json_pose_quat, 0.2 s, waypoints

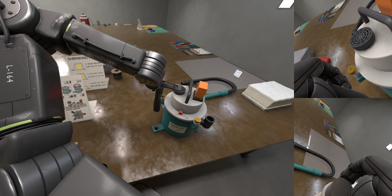R 543 -345 422, 26 5 -96, 94 19 26, 36, tips 12 13 104, 20 61 105, 5 62 105, -9 36 47, -18 35 42. L 437 143 273, 0 1 -100, -99 -17 -1, 18, tips 13 -22 104, 20 -53 105, 5 -54 106, -8 -35 47, -18 -35 43. Base. Head 28 43. Camera 126 36 569, 65 34 -68, 46 -89 0
{"right": {"position": [0.543, -0.345, 0.422], "rotation": [0.084, 0.627, 0.768, 0.104], "gripper": 0.036, "thumb": [0.012, 0.013, 0.104], "index": [0.020, 0.061, 0.105], "middle": [0.005, 0.062, 0.105], "ring": [-0.009, 0.036, 0.047], "little": [-0.018, 0.035, 0.042]}, "left": {"position": [0.437, 0.143, 0.273], "rotation": [0.006, -0.763, 0.646, 0.003], "gripper": 0.018, "thumb": [0.013, -0.022, 0.104], "index": [0.020, -0.053, 0.105], "middle": [0.005, -0.054, 0.106], "ring": [-0.008, -0.035, 0.047], "little": [-0.018, -0.035, 0.043]}, "base": [0.000, 0.000, 0.000], "head": [0.480, 0.750]}

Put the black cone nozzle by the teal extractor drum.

{"right": {"position": [0.544, -0.345, 0.422], "gripper": 0.021, "thumb": [0.017, 0.052, 0.090], "index": [0.017, 0.038, 0.097], "middle": [0.004, 0.042, 0.096], "little": [-0.018, 0.034, 0.043]}, "left": {"position": [0.433, 0.132, 0.174], "rotation": [0.001, -0.775, 0.631, 0.002], "gripper": 0.004, "thumb": [0.015, -0.039, 0.099], "index": [0.019, -0.044, 0.102], "middle": [0.005, -0.044, 0.102]}, "head": [0.479, 0.750]}
